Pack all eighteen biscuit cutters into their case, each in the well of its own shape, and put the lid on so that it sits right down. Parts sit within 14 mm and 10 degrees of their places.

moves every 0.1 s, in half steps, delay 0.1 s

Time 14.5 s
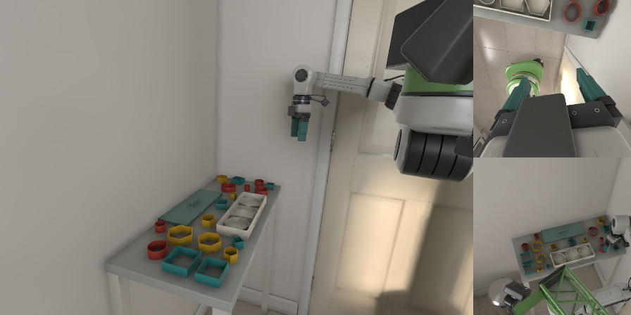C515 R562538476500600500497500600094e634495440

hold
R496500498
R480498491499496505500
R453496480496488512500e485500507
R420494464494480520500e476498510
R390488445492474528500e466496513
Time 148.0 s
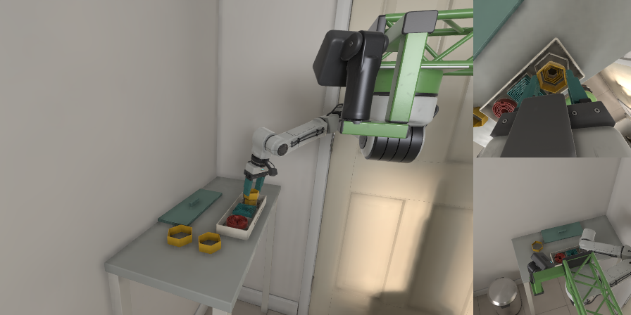C515 R519595470486598515575500566055e609516480

R500506500
R500516500
R500534500
R500544500e495526503
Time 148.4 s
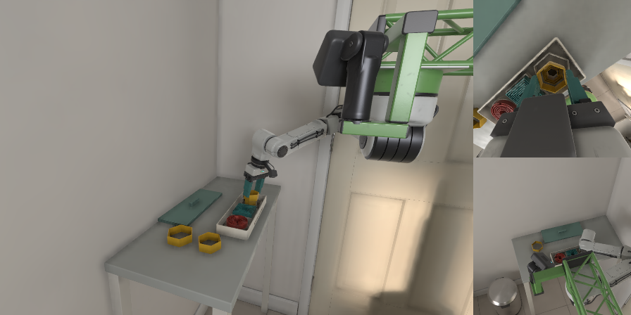C515 R519597470486598515575500567055e608517480

R500538500
R500520500
hold
R500502500
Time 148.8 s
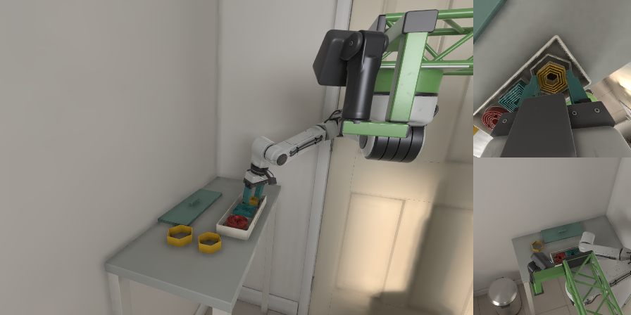C515 R519603470486598516575500567055e608522480

hold
hold
R500502500500500500522
hold
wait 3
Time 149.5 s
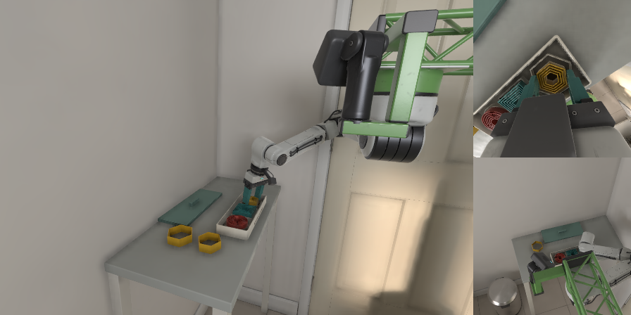C515 R519604470486598516575500567062e607522480

hold
hold
hold
R500486500
R500464500
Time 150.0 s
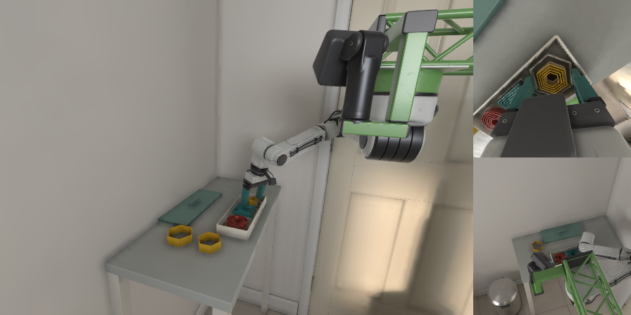C515 R519604470486598515575500567077e607522480

R490454480499496498500
R474460446498490497500
R458476418497484495500e429480506
R452488405496482493500
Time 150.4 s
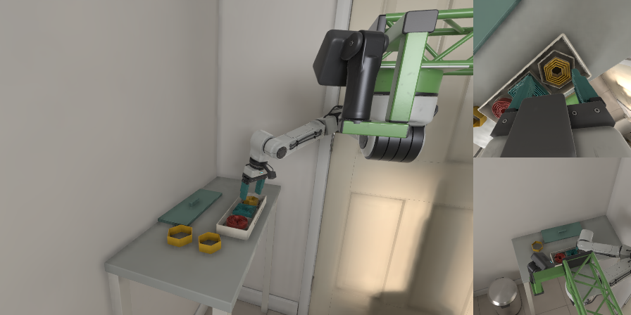C515 R517596465486598514572500569077e604518480

R450496402496480493500
R450498402496478493500e405504497
R450500402496478493500e398502489
R453500402496480493500e395504481
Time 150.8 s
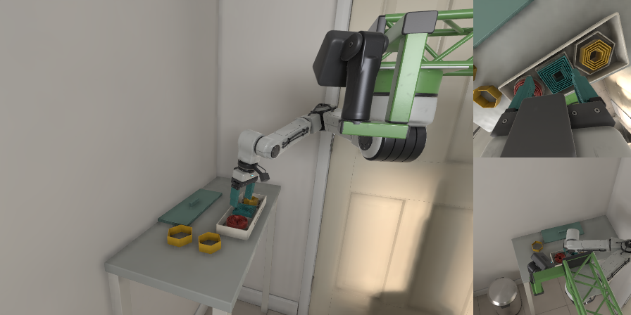C515 R506595445489599510562499579077e585517480

R452500401496480493500e399504479
R451500403494478494500e402506473
R451500403494478494500
R451502403496478493500
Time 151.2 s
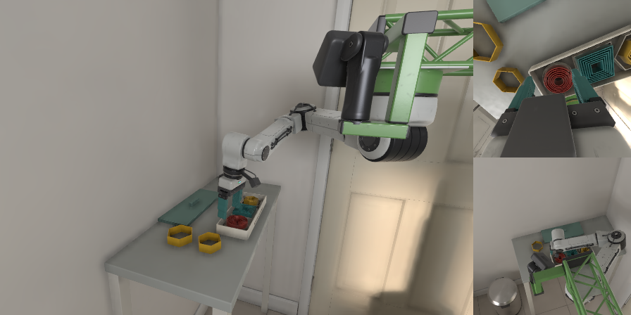C515 R495595422493600505547499588077e558518474

R454504409496480493500
R461508421496480493500
R471514440494482494500e444508466
R482520462495486496500e462510476
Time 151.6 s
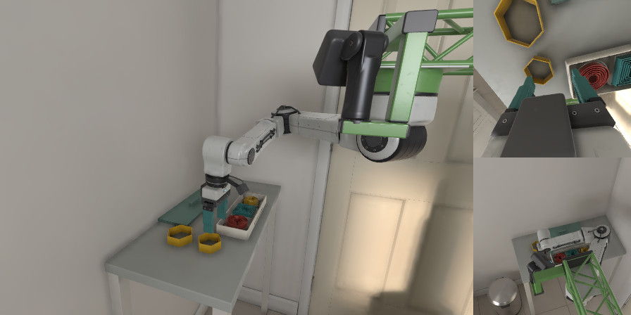C515 R486596404498600502533499594077e542521465

R492518484499492498500
R499512494499496498500
R500506500
hold
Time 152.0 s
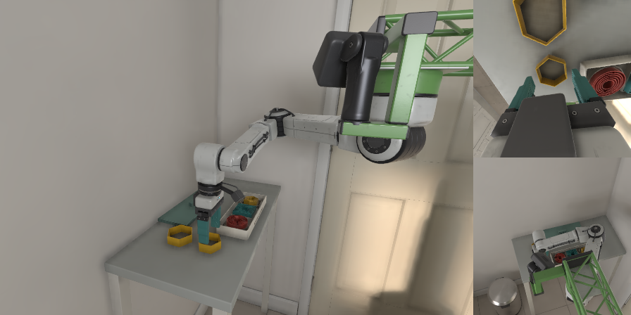C515 R484600400500600500528500596077e539523464

R500500500
hold
hold
R500516500
R500532500
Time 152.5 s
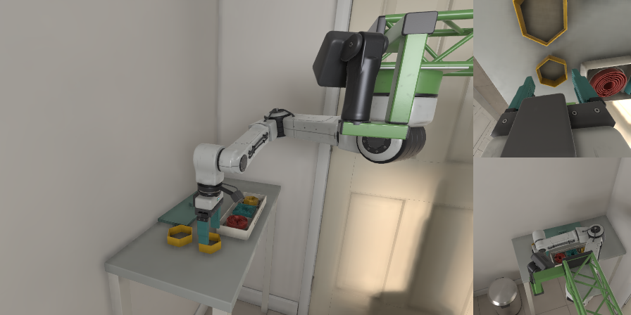C515 R484600400500600500528500596077e539523464

R500532500
R500518500
hold
hold
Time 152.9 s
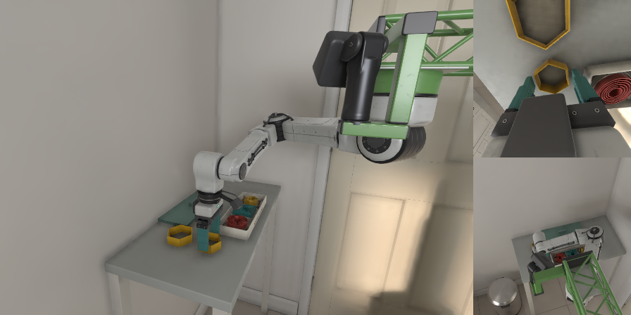C515 R484606400500600500528500596077e539527463

hold
R500500500500500500484
hold
hold
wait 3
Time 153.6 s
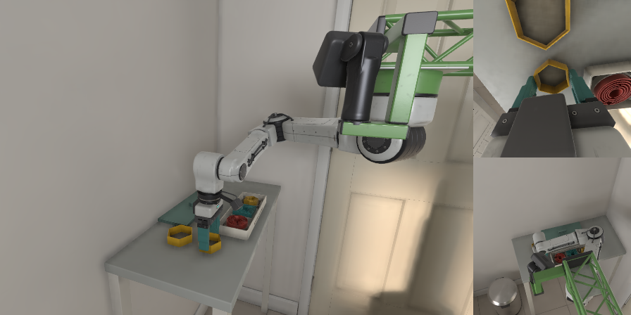C515 R484606400500600500528500596064e539527463

hold
hold
R502480499
R502446499
R508426516500498500500
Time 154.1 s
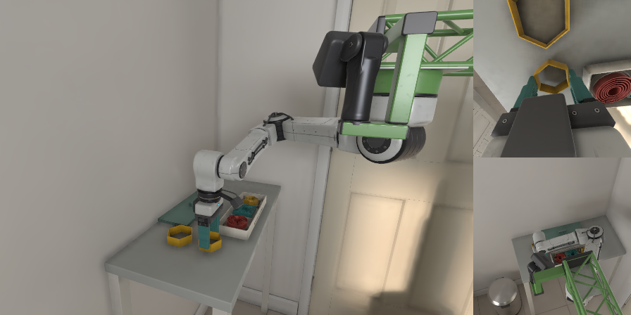C515 R484603400500600500528500596063e539526463

R522430548500492500500e546444530
R538450575500486500500e573452543
R546472591500484500500e589472547
R550490598500482500500e597486544
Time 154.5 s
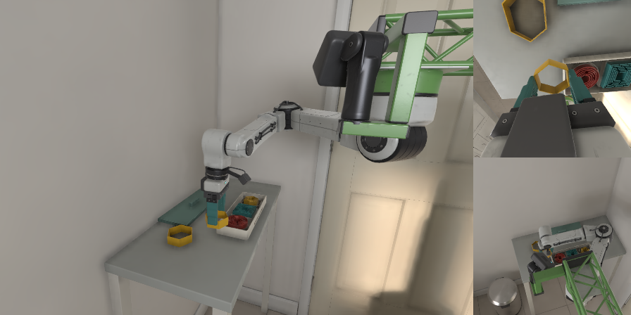C515 R489590411500600500522500598063e548516469

R551496600500482500500e597486537
R551500600502482499500
R551500600502480499500
R549500601500480500500
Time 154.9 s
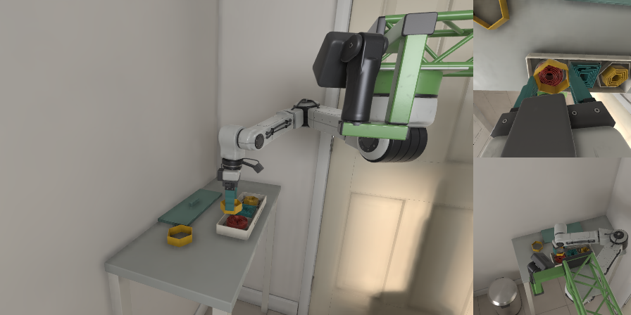C515 R501590435500600500506500600063e573514478

R549500601500482500500e593490514
R551500600500482500500e586484507
R551500600502482499500
R547506593502482499500
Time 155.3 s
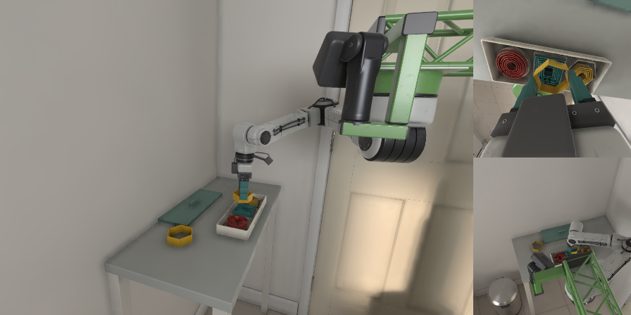C515 R511590453500600500495500600063e588512480

R540510581500480500500
R531516559500482500500
R519520535500488500500
R508518516502494499500
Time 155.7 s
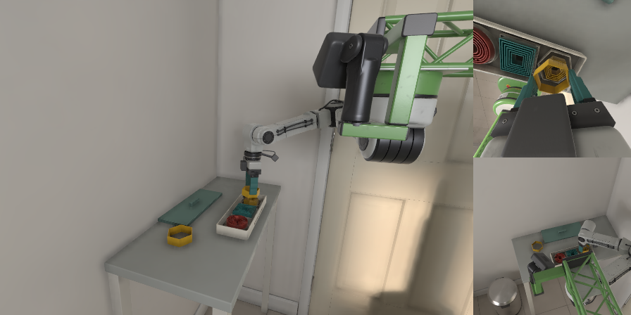C515 R518593468500600500482500598063e601513480

R502514508
hold
R500502500
hold
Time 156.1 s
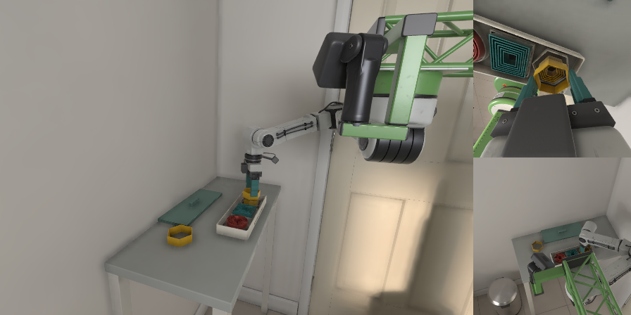C515 R519595470500600500480500598063e601515480

hold
R499506498e496498500
R499516498e498502501
R501534497500498500500
R501546497
R499536498
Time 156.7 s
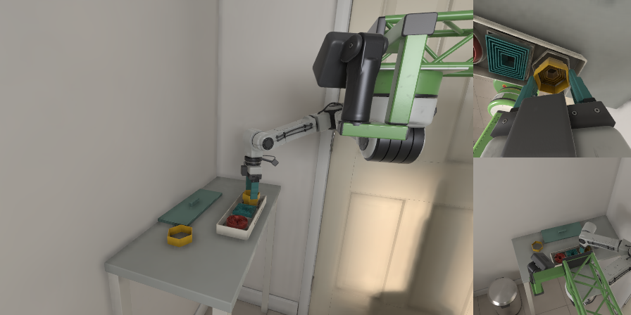C515 R519600469501600500480500598063e600518481

R500520500
hold
hold
hold
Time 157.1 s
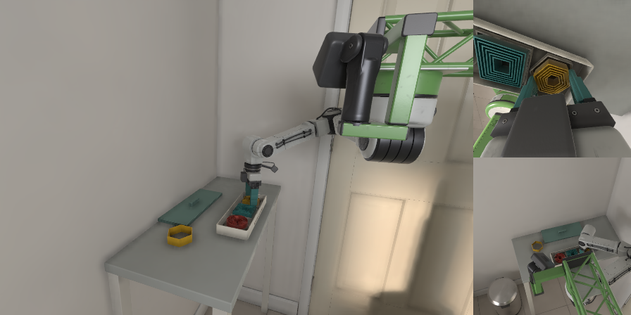C515 R519604469500600500479500598063e600520481

R500500500500500500515
hold
hold
hold
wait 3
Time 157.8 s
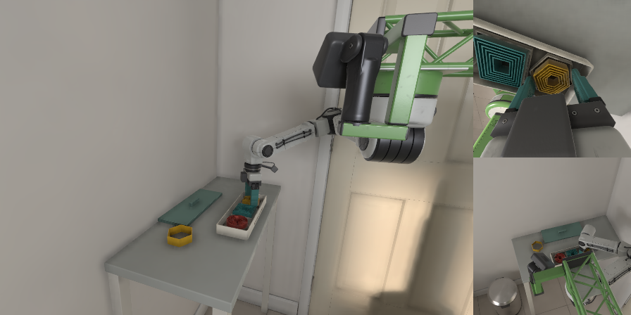C515 R519604469500600500479500598078e600520481

hold
R500486500
R500464500
R487452487500504500500
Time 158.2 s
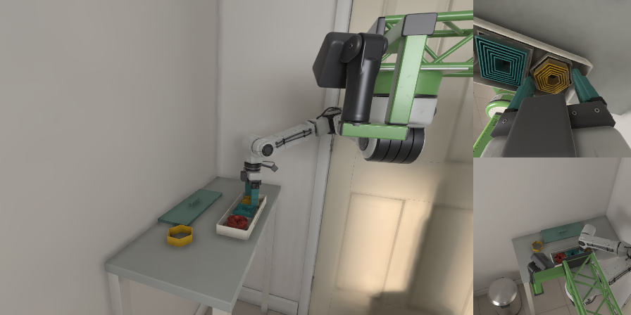C515 R519602469500600500479500598078e600520481

R461458458500510500500e459476502
R438474437500514500500e433484501
R430488428500516500500
R431496425500518500500
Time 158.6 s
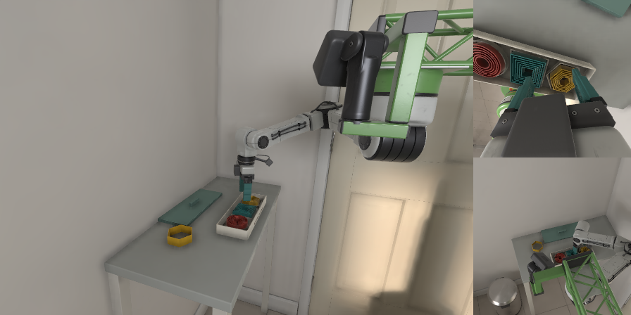C515 R510595460500600500487500599078e593515481

R428494424500518500500
R428500424498518501500
R428500424498518501500e409508480
R429500426500518500500e411504477
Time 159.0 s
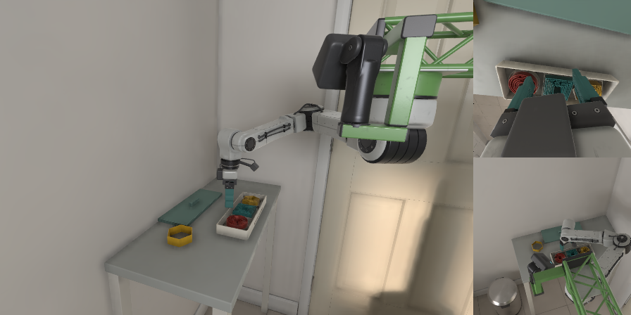C515 R495595444500600500500500600078e574518479

R429500426500518500500e406506468
R429502426500518500500e411514465
R428498424501518502500e416512462
R428500424501518502500e418506456
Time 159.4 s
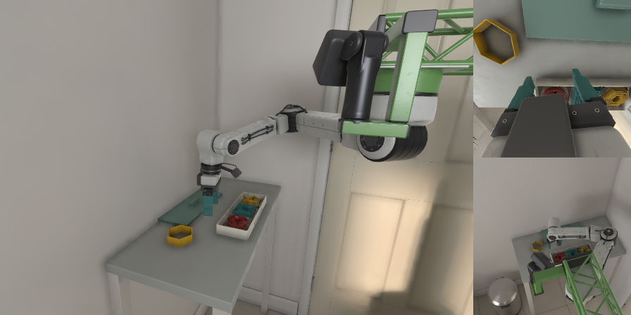C515 R478595427500600500515500599078e550520470

R429502426498518501500
R433500431498518501500
R441508437500518500500
R455514452501516502500
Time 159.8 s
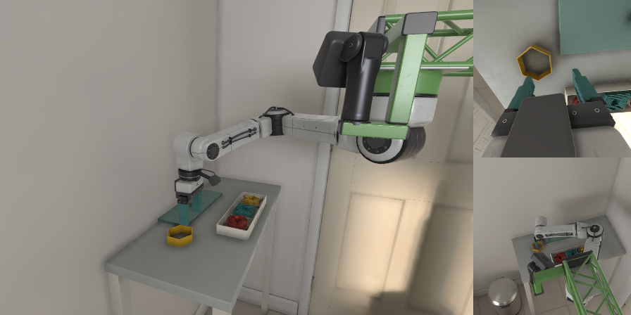C515 R466596414501600500526500596078e538522462

R471520471501512502500
R487518487500508500500
R497512495e494502494
R500506500
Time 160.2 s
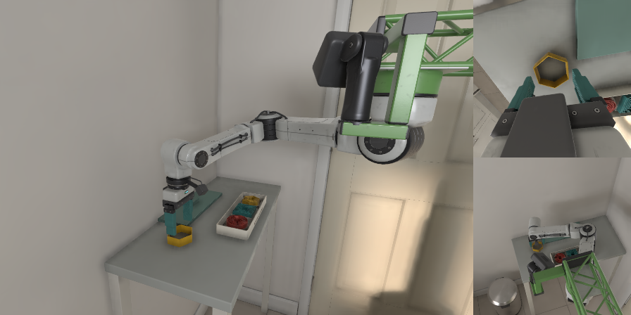C515 R460599408501600500534500594078e530525456

hold
hold
hold
R500498500498500501507
hold
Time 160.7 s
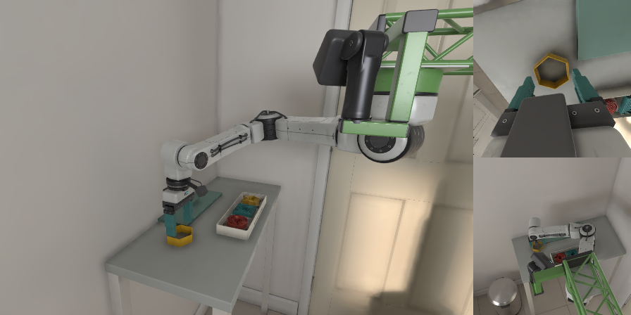C515 R460600408501600500534500594078e530525456

R500500500500500500500
hold
hold
hold
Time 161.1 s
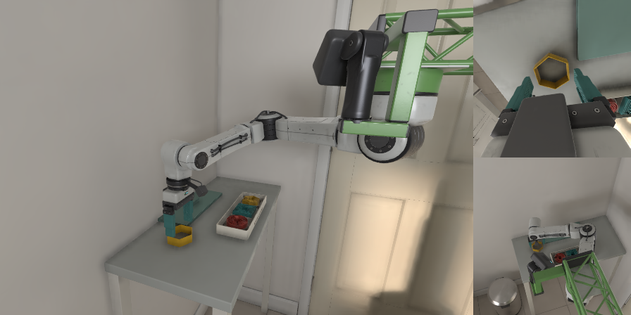C515 R460600408500600500534500594085e530525456

R502502499
R502516499
R500530500
R500530500
R500518500
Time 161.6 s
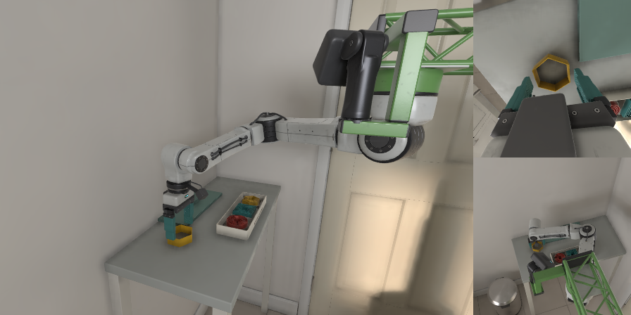C515 R460603408500600500534500594085e530527456

hold
hold
hold
R500500500501500502485
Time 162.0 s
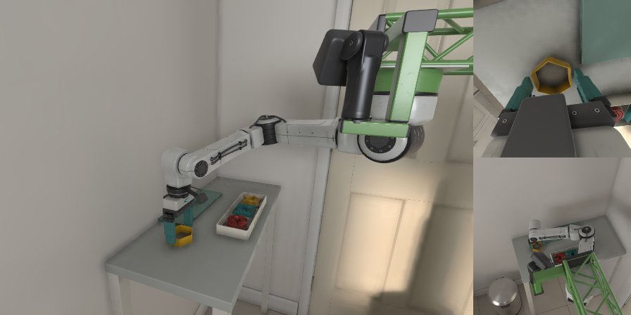C515 R460606408500600500534500594085e530529455

hold
hold
hold
hold
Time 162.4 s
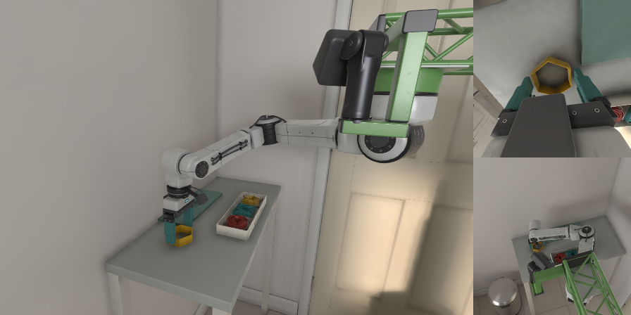C515 R460606408500600500534500594084e530529455

hold
hold
hold
R502480499
R502446499e499466503
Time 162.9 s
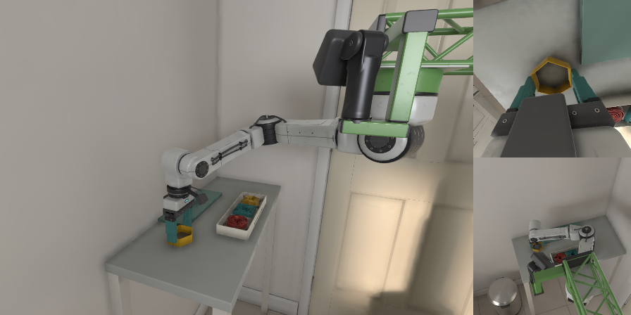C515 R460606408500600500534500594073e530529455

R512426512500504500500e512450516
R532428534500508500500
R553450557499512498500
R566470570499514498500
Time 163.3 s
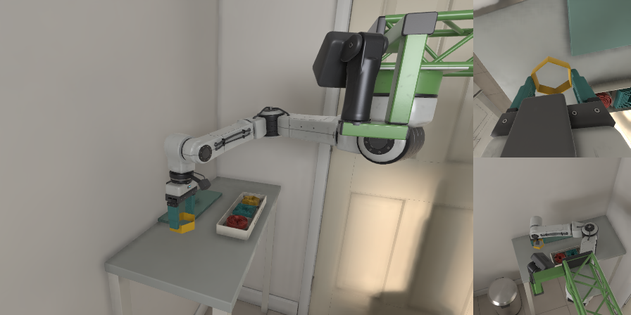C515 R465592413499600500538500593073e537519462

R572490576499516498500e585488556
R574498577500518500500e589484551
R574500577500518500500
R574502577500516500500
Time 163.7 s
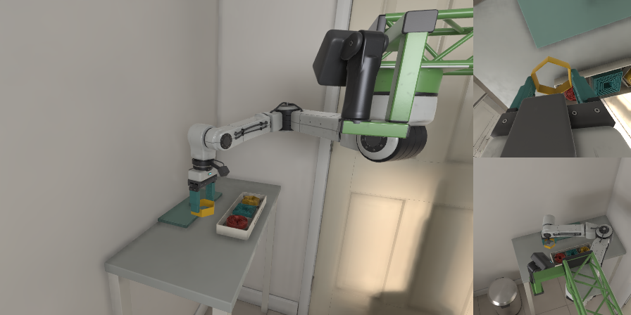C515 R479590428499600500548500587073e555517473

R573498578500516500500
R574500577501516497500e595492529
R574500577501516497500e593488523
R574500577500516500500e595490518
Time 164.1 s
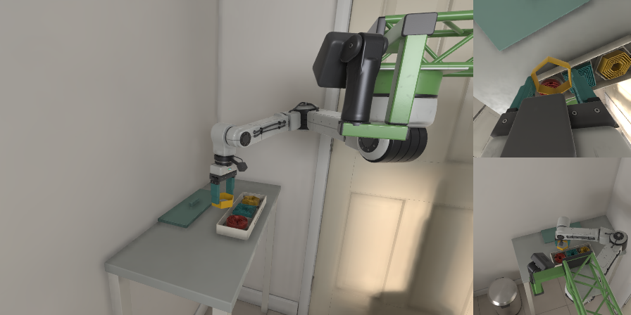C515 R493590443500600500557500582073e570517478

R573500578500516500500e593490511
R573502578499516498500
R568504571499516498500
R561508562500516500500
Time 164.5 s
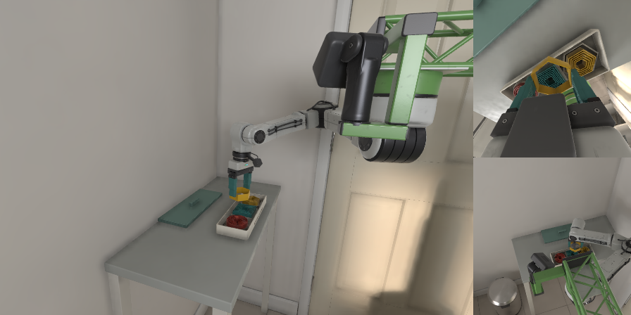C515 R508590459500600500566500575073e590515481

R545516548502516499500
R528520530502512499500
R513520513
R505514504500502500500
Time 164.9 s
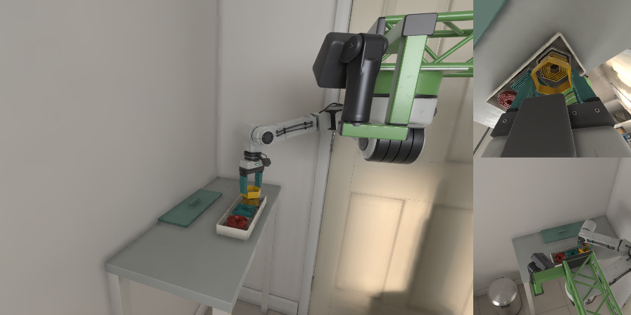C515 R518594469500600500574500567073e602518480

R500506500
hold
R500500500
hold
hold
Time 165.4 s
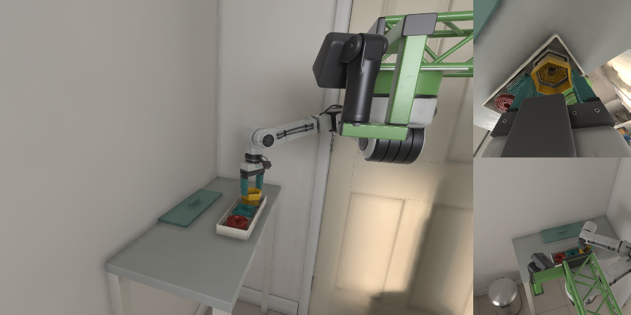C515 R519595470500600500575500567073e602518480

R500506500
R500518500e498504501
R500534500
R500544500
R500538500
